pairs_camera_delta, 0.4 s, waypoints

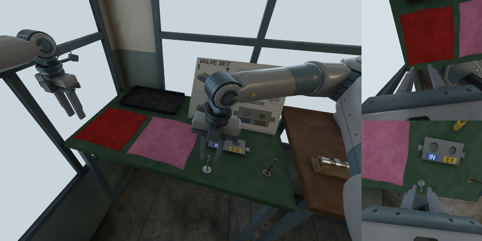R 100 123 543, 0 76 65, 96 18 -22, 36. L -414 -26 627, 0 75 66, 95 21 -24, 44. Base. Head -13 41. Camera 533, 0 -76 -65

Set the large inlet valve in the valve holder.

R: position x=+0 y=+20 z=+17 rotation rx=+0.0 ry=-0.1 rz=+0.1 | base forward=+0 left=+0 turn_left=+0.0
